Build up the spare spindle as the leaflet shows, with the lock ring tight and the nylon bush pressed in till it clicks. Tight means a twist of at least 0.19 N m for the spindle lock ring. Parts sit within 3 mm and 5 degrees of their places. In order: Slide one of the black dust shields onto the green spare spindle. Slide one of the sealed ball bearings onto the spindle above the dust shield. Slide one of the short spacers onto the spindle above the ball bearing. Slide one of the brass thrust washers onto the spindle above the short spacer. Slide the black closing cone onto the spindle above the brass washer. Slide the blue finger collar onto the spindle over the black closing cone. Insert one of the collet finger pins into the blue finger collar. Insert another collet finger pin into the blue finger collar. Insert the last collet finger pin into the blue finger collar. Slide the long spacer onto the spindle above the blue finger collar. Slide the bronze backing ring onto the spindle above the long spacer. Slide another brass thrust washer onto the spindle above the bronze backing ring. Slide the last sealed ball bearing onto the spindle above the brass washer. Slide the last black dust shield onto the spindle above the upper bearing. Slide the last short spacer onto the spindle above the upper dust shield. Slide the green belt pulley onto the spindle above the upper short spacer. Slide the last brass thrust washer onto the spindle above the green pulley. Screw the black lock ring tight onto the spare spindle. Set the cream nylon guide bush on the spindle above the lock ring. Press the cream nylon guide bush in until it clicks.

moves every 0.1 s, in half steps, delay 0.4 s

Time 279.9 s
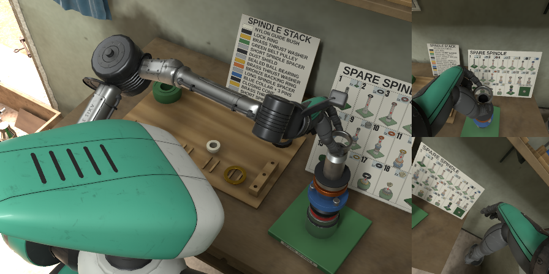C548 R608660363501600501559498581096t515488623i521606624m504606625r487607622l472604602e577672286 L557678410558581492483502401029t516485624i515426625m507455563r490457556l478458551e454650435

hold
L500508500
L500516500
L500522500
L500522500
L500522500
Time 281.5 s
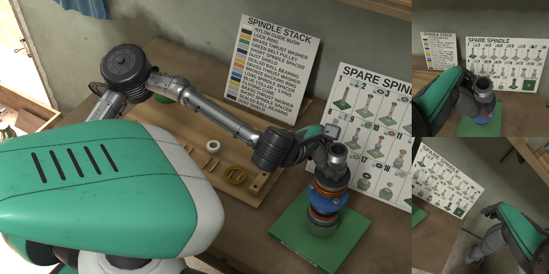C548 R608660363501600501559498581096t515488623i521606624m504606625r487607622l472604602e577673286 L557697410558581491483502401029t516485624i515426625m507455563r490457556l478458551e456657438

hold
Lt501489499i501511498
Lt500496500i500504500
Lt500501500i500499500
Lt500501500
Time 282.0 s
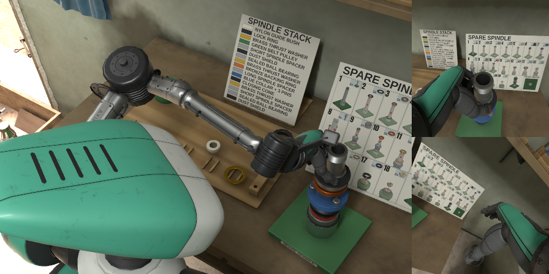C548 R608660363501600501559498581096t515488623i521606624m504606625r487607622l472604602e577672286 L557700410558581492484502401031t516486625i515425626m507455563r490457556l478458551e456659438

Lt500502500i500498500
Lt500502500i500498500
Lt500505500i500493500m500500502r500501501l500501501
Lt499511500i500488500m500501506r500503503
Lt499518499i500484500r500502506l500501504
Lt499517499i500483500m500500506r500501504l501503505
Lt500515498i501483498m500500506r500500503l501501506
Li501488498r500500502
Lr500500502l500499503
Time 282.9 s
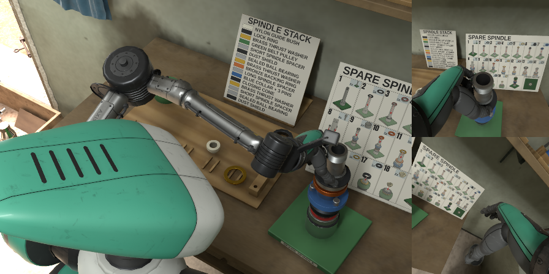C548 R608660363501600501559498581096t515488623i521606624m504606625r487607622l472604602e577673286 L557700410558581492484502401044t516494625i515415626m507456567r490460558l478459552e456659438

Lt500501500m499500502r500500502l500500502
L500500500m499500502r500500502
Lr500500502
Lr500500502
hold
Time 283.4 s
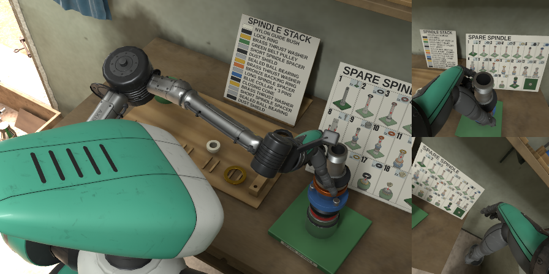C548 R608660363501600501559498581096t515488623i521606624m504606625r487607622l472604602e577672286 L557700410558581492484502401072t515512623i515394624m507456573r490460563l478460558e456659438

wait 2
Lm501500501
L500498500
L496498502
L477500508
L455504522500500503500m500500499
L435510542501494506500e441498527
L426516562501488508500e433498528
L425522581502482511500e433504525
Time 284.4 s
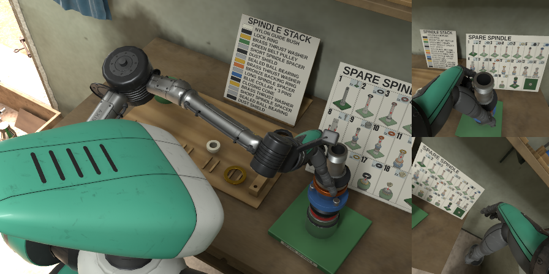C548 R608660363501600501559498581096t515488623i521606624m504606625r487607622l472604602e577673286 L557700410558581492484502401072t515512623i515394624m507457575r490460566l478461559e456659438

L431528593501476513500e436510523
L436532599500474514500e442512520
L439534602501472513500e445512515
L440534605501472513500e450512511
L441534606499470512500
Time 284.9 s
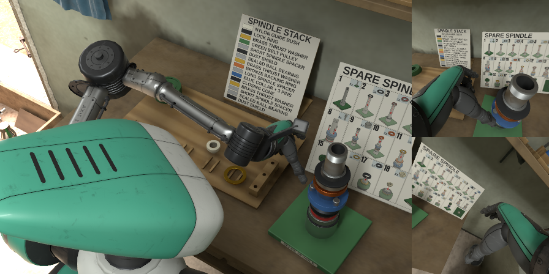C548 R608660363501600502559498581096t515488623i521606624m504606625r487607622l472604602e577672286 L539704425553585498493502400072t515512623i515394624m507457574r490460566l478461559e438660446

L441534606498470513500
L441536606498470513500
L443534604499470512500e468512504
L441534603497470510500e472508502
L439532602497470510500
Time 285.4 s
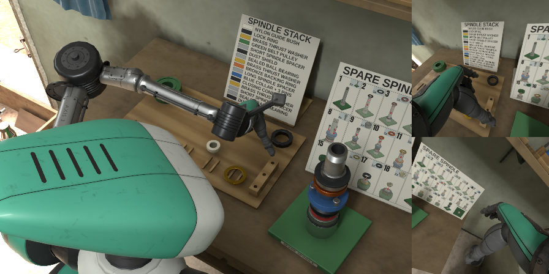C548 R608660363501600502559498581096t515488623i521606624m504606625r487607622l472604602e577672286 L524712449544589508515501401072t515512623i515394624m507457574r490460566l478461559e427663449

L435536601497470510500
L434534603496470509500
L433532600496470509500e484512501
L430530598497470508500e492510501
L427528595497470508500e492512501
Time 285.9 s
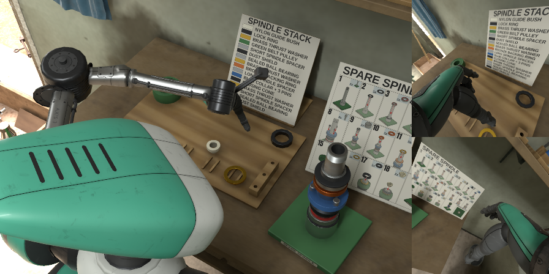C548 R608660363501600502559498581096t515488623i521606624m504606625r487607622l472604602e577672285 L506722479530594516543501410072t515512623i515394624m507457574r490460566l478461559e418668450

L421530593495470507500e492514501
L418530591495470507500e494514501
L414528589497470505500e493516500
L415526584499472502500e494518501
L416524575500476500500e494514501
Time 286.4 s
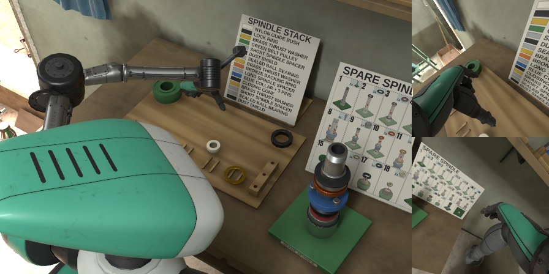C548 R608660363501600501559498581096t515488623i521606624m504606625r487607622l472604602e577673286 L488731504519597518565502424072t515512623i515394624m507457574r490460566l478461559e415672450

L423520563502480501500
L436514548502484501500
L453512535502488501500
L474506519
L491502506500498500500
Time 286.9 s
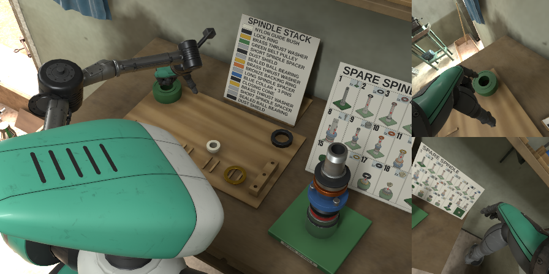C548 R608660364501600501559498581096t515488623i521606624m504606625r487607622l472604602e577672285 L465738525512598519581501442072t515512623i515394624m507457574r490460566l478461559e413676450

hold
hold
hold
hold
hold
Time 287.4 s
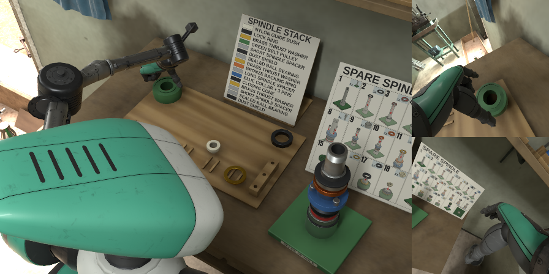C548 R608660363501600501559498581096t515488623i521606624m504606625r487607622l472604602e577672285 L457740531510598520585502448072t515512623i515394624m507457574r490460566l478461559e413677450

Li502500500m499499511
Li505500501m498486535
Li507500500m499463547
Li506499500m501442537
Lm502451516
Lm501471502
hold
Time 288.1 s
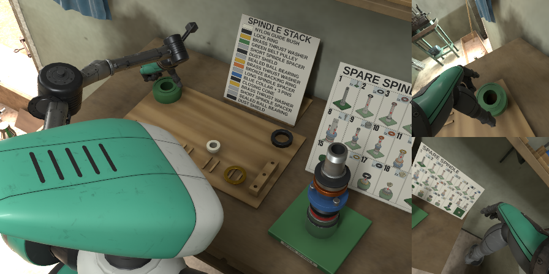C548 R608660363501600501559498581096t515488623i521606624m504606625r487607622l472604602e577672285 L457740531510598520585502448077t515512623i520395624m505445609r490460566l478461559e413677450

Lm500496500
L500508500
L502524504
L504540505
L504548505
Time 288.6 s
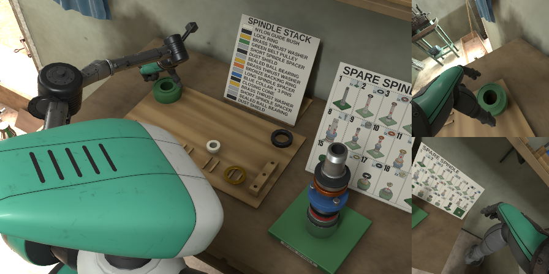C548 R608660363501600501559498581096t515488623i521606624m504606625r487607622l472604602e577672285 L457740531510598520585502448096t515512623i524395624m506394625r490460566l478461559e413677450

L504546505
L504538505
L502524504
hold
hold
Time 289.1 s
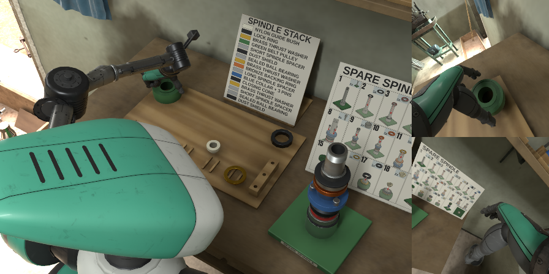C548 R608660363501600501559498581096t515488623i521606624m504606625r487607622l472604602e577672285 L458750532510598520585502448096t515512623i524395624m506393625r490460566l478461559e416681451

hold
Lt500495501i500508501m500506500
Lt500489501i500513501m500512500
Lt500488501i500513500m500512500
Lt500492501i500511500m500512500
Lt500500501i500498500
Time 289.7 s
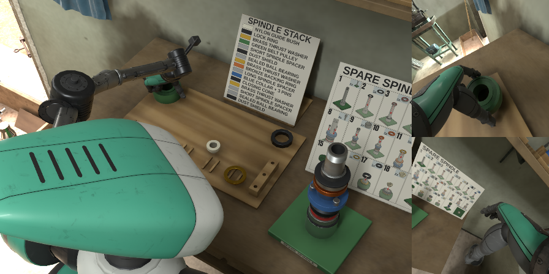C548 R608660363501600501559498581096t515488623i521606624m504606625r487607622l472604602e577672285 L458753533510598520585502448096t515511623i523397625m506395625r490460566l478461559e418683451

Lt500480502i499509501r500500499l501500499
Lt501461499i499517501m500513499r500500497l501500497
Lt502447494i499525499m500521497
L498500499i498525500m500522497r500500497
Lt501451494r500500497l501500498
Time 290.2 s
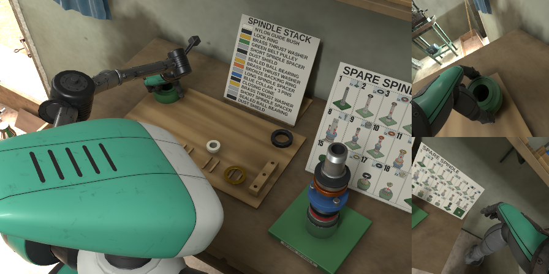C548 R608660364501600501559498581096t515488623i521606624m504606625r487607622l472604602e577672286 L458753533510598520585502448086t515507624i524405625m506406625r490460566l478461559e418683451

Lm500523497l501500498
Lr500500497l500500498
Lr500500497l500500498
hold
Lr500499498l500499498
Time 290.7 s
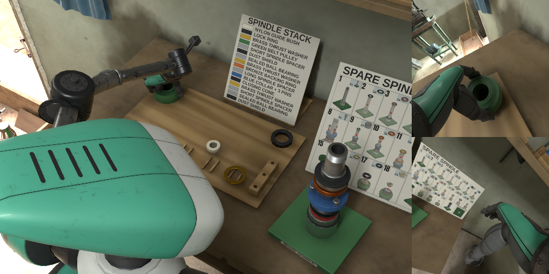C548 R608660363501600501559498581096t515488623i521606624m504606625r487607622l472604602e577672285 L458753533510597520585502448082t516503625i524406625m506405625r490460561l479461555e418683451

L497496500
L497490500
L500478500r500499499l500499499e497484500
L503462500
L515444493
L529434484r499499499l500499499
L545422471501502498500
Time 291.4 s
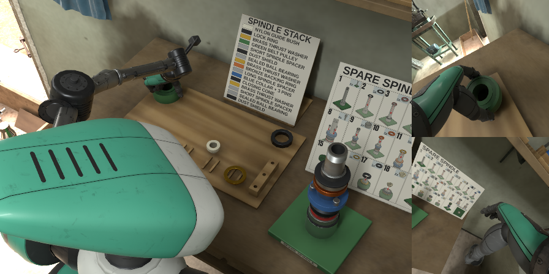C548 R608660364501600501559498581096t515488623i521606624m504606625r487607622l472604602e577672286 L458752533510598519585502448082t515502624i524406625m506405625r490459557l479459552e417682451

L560418462500506500500
L567420455500510500500
L569426451500514500500e514468498
L569428449500518500500t505452495r500499499e512466497
L567430445500518500500e515466496
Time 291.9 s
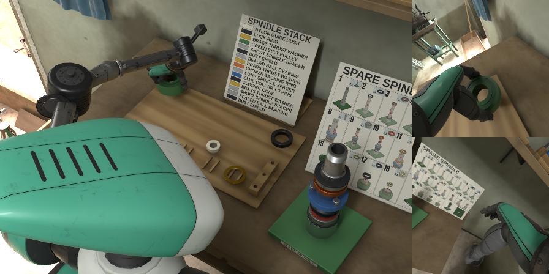C548 R608660364501600501559498581096t515488623i521606624m504606625r487607622l472604602e577672286 L466738529511598519584501446082t513502624i524406625m506405626r490458556l478458551e418676451

L565432443500520500500e513468495
L565434441500520500500e518472496
L564436438500520500500e516474494
L564438435500520500500e517472493
L562436434500520500500e520472492
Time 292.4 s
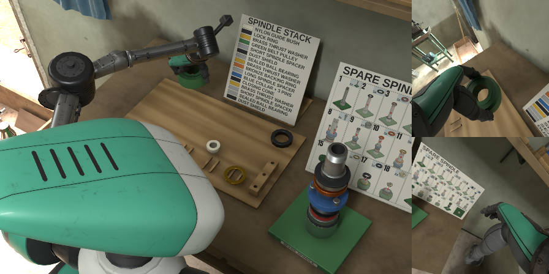C548 R608660364501600501559498581096t515488623i521606624m504606625r487607622l472604602e577672286 L484722516513598518576502434082t514502625i524406626m506405626r490457556l478458551e422669450

L561438433500520500500e523474492
L559442432500522500500e523478492
L558442429501522498500e524474490
L557442428500522500500e525474489
L556444425498522499500e531474488
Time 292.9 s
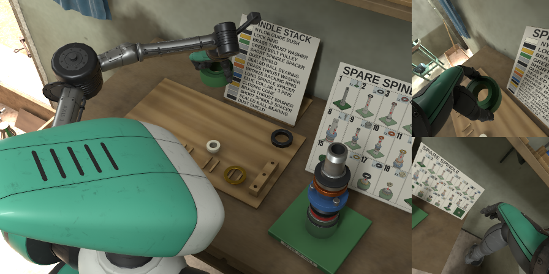C548 R608660364501600501559498581096t515488623i521606624m504606625r487607622l472604602e577672286 L501708501516598515563502422082t514502625i524406626m506405626r490457555l478458551e427663449

L555444424498522499500e528472485
L552446421500522500500t505452494i497526499e528476485
L550448420500522500500e529476484
L550450420500522500500e531472481
L549452417500522500500e534476480
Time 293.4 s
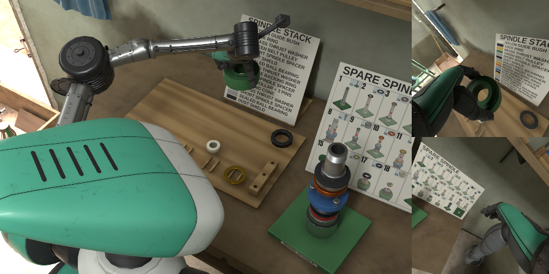C548 R608660364501600501559498581096t515488623i521606624m504606625r487607622l472604602e577672286 L516696483519597512546501411082t515502625i524406626m506405626r490457555l478458551e434656446

L548452416500524500500e532476479
L545456414500524500500e532480479
L545454414501524498500e535478476
L544458411498522499500e534478473
L542460410498522499500e535478471
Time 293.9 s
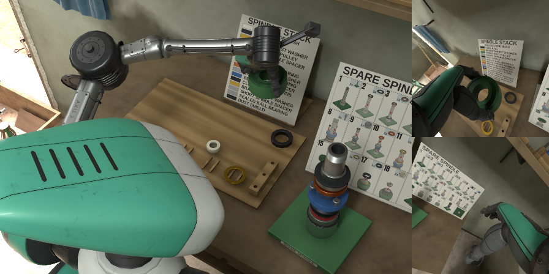C548 R608660364501600501559498581096t515488623i521606624m504606625r487607622l472604602e577672286 L530685462520598508528502404082t516502625i523406625m505405626r490457555l478458551e443651441

L541462409500524500500e534480470
L539464408501524498500e537484470
L539468408500524500500t502452494e536484467
L539472408498522499500e536484464
L537478411498522499500e536486464
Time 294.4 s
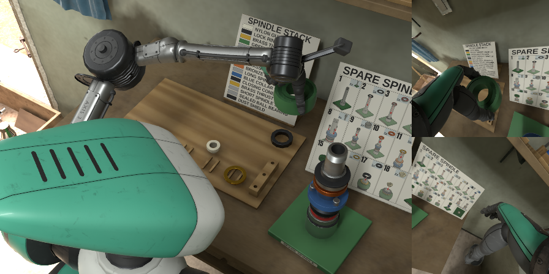C548 R609660364501600501559498581096t515488623i521606624m504606625r487607622l472604602e577672286 L542677440522598503507502400082t516502625i523405625m505405626r490457555l478458551e452646434

L534486418500520500500e534492466
L531492433501516498500e531496471
L525500451e529500474
L517504470498504499500e519502484
L507506487e510502493
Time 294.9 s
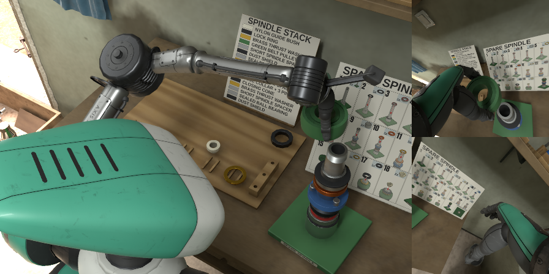C548 R609660364501600501559498581096t515488623i521606624m504606625r487607622l472604602e577672286 L553672417522598498487501401082t515502625i523406625m505405626r490457555l478458551e462643426

L500504497500500500500e500502500
Le499502502
L496492499
hold
hold
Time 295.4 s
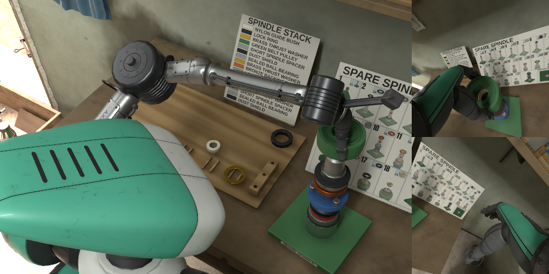C548 R609661364501600501559498581096t515488623i521606624m504606625r487607622l472604602e577672286 L558675410522597497483501401082t515502625i523406625m505405626r490457555l478458551e466644422

hold
hold
L496490499
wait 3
L496498495
L497504493t502453494m501524497
L497516493
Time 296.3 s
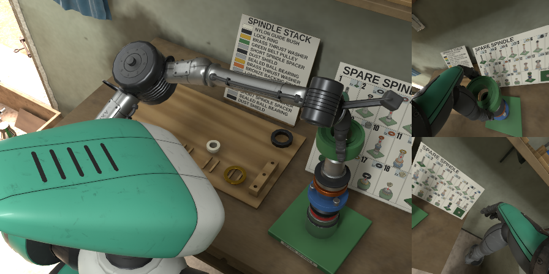C548 R609660364501600501559498581096t515488623i521606624m504606625r487607622l472604602e577672286 L557675410522597498483501401082t515502625i523406625m505405626r490457555l478458551e466644423

L497524498e498506506
L496530499e499510509
L497532498e499512509
L497532498e501514508
L497530498e501510506
L497528498e501510506
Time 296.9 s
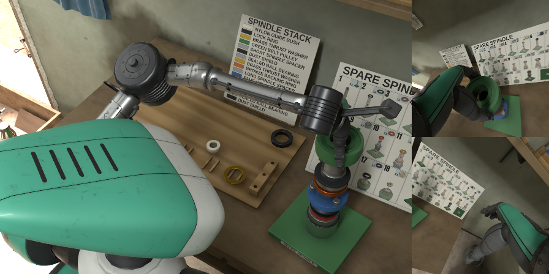C548 R609661364501600501559498581096t515488623i521606624m504606625r487607622l472604602e577672286 L557681409522597498483502401082t514502624i523406625m506405626r490457555l478458551e467646424

L494528498e499512509
L494520498e502508504
L497510498e502504501
L497500498
hold
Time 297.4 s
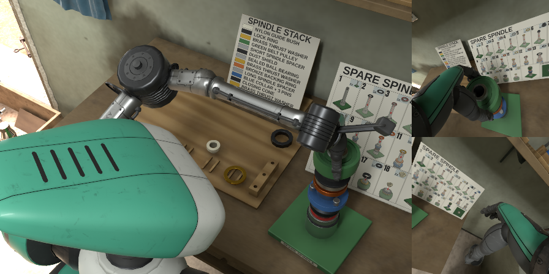C548 R609661364501600501559498581096t515488623i521606624m504606625r487607622l472604602e577672286 L558691409522597498483501401082t514502624i523406625m506405626r490457555l478458551e467650426

Lt504453495
hold
L497500498t503464498i498520500m501518498
Lt500488501i499507501m500506500
L497498498t499500500i500499500m500499500
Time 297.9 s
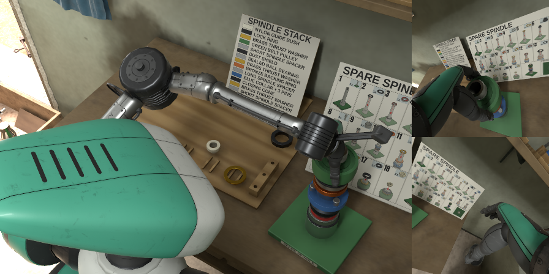C548 R609660364501600501559498581096t515488623i521606624m504606625r487607622l472604602e577672286 L558694409522597498484501401082t514502624i523406625m506405626r490457555l478458551e467651426

Lt499501500i500499500m500499500
Lt499502500i500499500m500499500
Lt499502500i500498500m500498500
Lt500504500i500494500m500495500r500501502l500501501
Lt500506499i499493500m500490500
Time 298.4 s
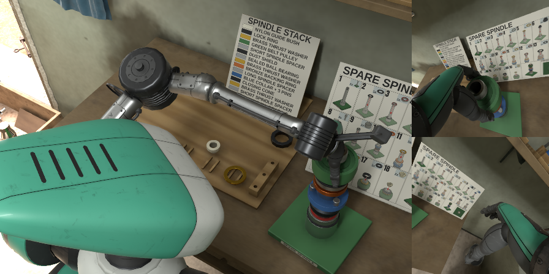C548 R608660364501600501559498581096t515488623i521606624m504606625r487607622l472604602e577672286 L557694409522597498484501401086t515504624i524404625m506403626r490457555l478458551e467651426

Lt501505499i500494499m500493500r500500505l500501504
Lr500501504l501502506
Lr500501507
Ll500500503
Lr500501504l500500502
Lr500500502
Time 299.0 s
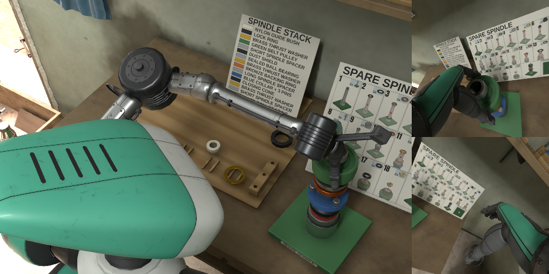C548 R608660363501600501559498581096t515488623i521606624m504606625r487607622l472604602e577672286 L557694409522597498483502401096t515511623i523395625m506393626r490458559l478459553e467651426

Ll501501502
L500498500
L496498502
L478502506
L456508513
L438530522500496503500e456502537
L427552529501494506500e454510541
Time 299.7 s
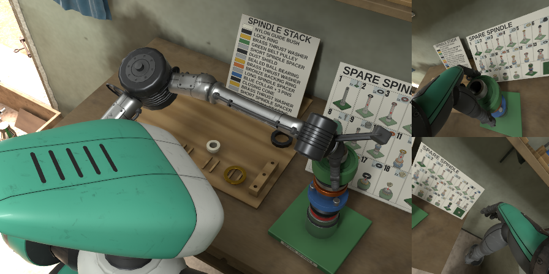C548 R608660363501600501559498581096t515488623i521606624m504606625r487607622l472604602e577672286 L557694409522597498483501401096t515512623i524394624m506393626r490460566l479461559e467651426

L424572537501490508500e456520540
L424580544500486510500e459524537
L428584549501482513500
L429582555501480513500
L431582559501480513500
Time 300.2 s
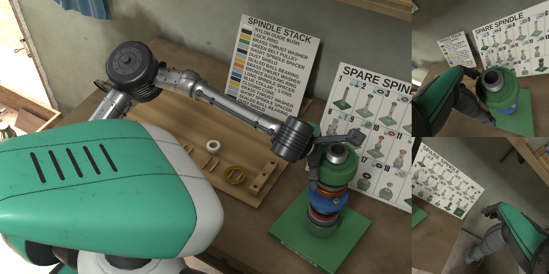C548 R608660363501600502559498581096t515488623i521606624m504606625r487607622l472604602e577672286 L546700413521598499485502401096t515512623i524394624m506393626r490459566l479461560e459651433

L433580565501478513500
L437574571500476514500e464528523
L441570576498476513500e463528520
L448560576499478512500e466524517
L454552571500478510500e473522513
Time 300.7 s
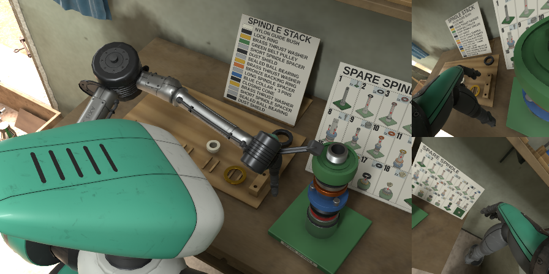C548 R608660363501600502559498581096t515488623i521606624m504606625r487607622l472604602e577672286 L525723428511599502502502400096t515512623i524394624m506393626r490459566l479461560e447661443

L462538556501482506500e479518509
L472526542500484503500e480510508
L485514524e487508505
L494504508e496506502
hold
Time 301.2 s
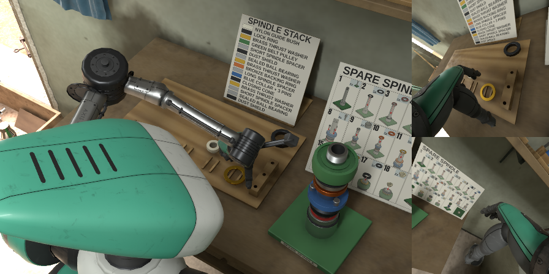C548 R608660363501600501559498581096t515488623i521606624m504606625r487607622l472604602e577672286 L511739446500600502522502402096t515512623i524394624m506393626r490459566l479461560e439667448

hold
hold
hold
L503500500
hold
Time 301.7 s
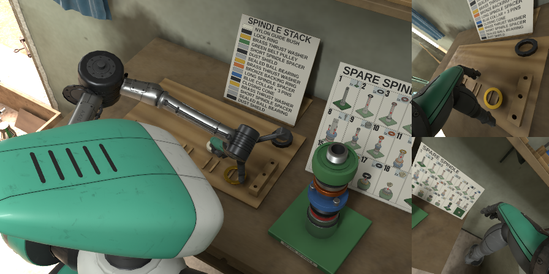C548 R608660363501600501559498581096t515488623i521606624m504606625r487607622l472604602e577672286 L508742450499600502527502404096t515512623i524394624m506393626r490459566l479461560e437669448

hold
L500500500
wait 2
Lm500501500
Li497500500m500517499
Li494500500m499546486
Li493500500m500557462
Li494500500m501541455
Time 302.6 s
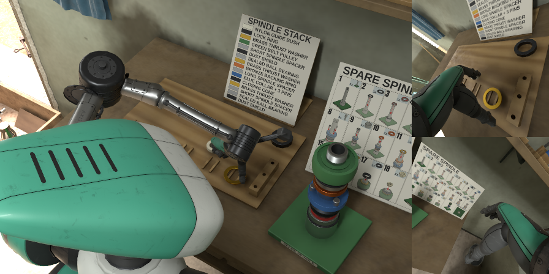C548 R608660363501600501559498581096t515488623i521606624m504606625r487607622l472604602e577672286 L508742450499600502527502404096t515512623i524394624m506394626r490459566l479461560e438669448

Lm501518468
hold
Lm500502493
hold
L500502500t500497501i500509502
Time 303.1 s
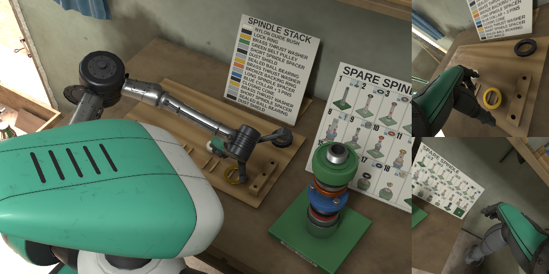C548 R608660363501600501559498581096t515488623i521606624m504606625r487607622l472604602e577672286 L508742450499600502527502404072t515512623i515395624m506455582r490459566l479461560e438669448

L500518500t500492501i500515502
L500534500t500489501i500515501
L498546499t500488500i500505500
L498548499t500495500e510518500
L498542499t500488501i501514500m500500498r500500499l500500499e511512498
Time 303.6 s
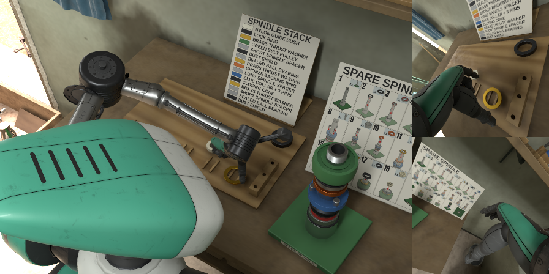C548 R608660363501600501559498581096t515488623i521606624m504606625r487607622l472604602e577672286 L508743450499600502527502404064t515509624i515403625m506457575r490459566l479461560e438669448

L500528500t500497500i500503500m500500499r500501500l501500500
L500514500t500486500i500511500m500500499r500500499l500500499
L500506500t500502500i500494500m500500501r500500501l500500501
Lt500503500i500495500
Lt500506500
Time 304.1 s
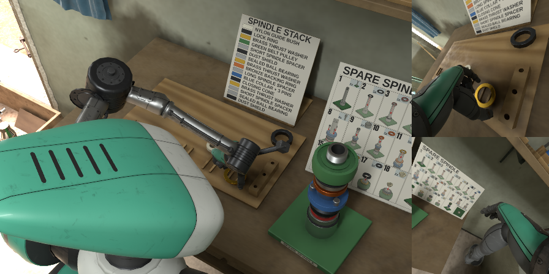C548 R608660363501600502559498581096t515488623i521606624m504606625r487607622l472604602e577672286 L508754450499600502527502404041t515493625i516418626m506457574r490460566l479461559e441673448

Lt500499499i500504499
Lt500491500i500510500
Lt500490500i500511500
Lt500496500i500505500
Lt500499500
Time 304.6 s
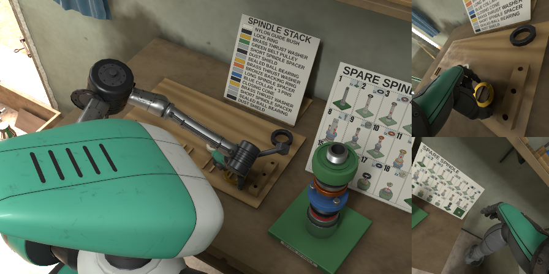C548 R608660363501600501559498581096t515488623i521606624m504606625r487607622l472604602e577672286 L508755450499600502527502404044t515494625i515413626m506457574r490460566l478461560e441674448

Lt500493499i500508499m500500498r500500498l500500498
Lt501487499i501513499m500500497r500500497l501500497
Lt501485498i501514498m500500497
Lt501484498i502516498m500500497r500500497l501499497
Lm500500497r500500497
L500494500m500500497l501500498
L500480500m500500497r500500497l500500498
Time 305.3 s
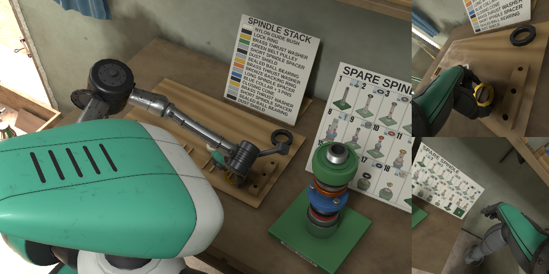C548 R608660363501600501559498581096t515488623i521606624m504606625r487607622l472604602e577672286 L508755450499600502527502404035t515489624i515420625m506457573r490460565l479461558e441674448

L501460498
L505434496500504500500m500500497r500500497l500500498
L513410495500508500500
L525390489500514500500m501500497r500499498l500499498e493446493
L534380483500518500500e502440487
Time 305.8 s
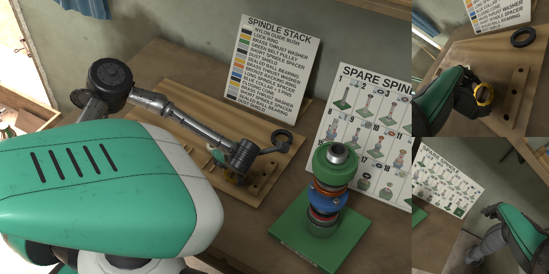C548 R608660363501600501559498581096t515488623i521606624m504606625r487607622l472604602e577672286 L508751450500600502527502404034t515488624i515421625m506457567r490460560l479460554e440672448

L544376477500524500500e507444483
L550378472500526500500m500499499r499499499l500499499e515446479
L554382465500530500500
L560386462500530500500
L563392457500532500500m500499499r500499499
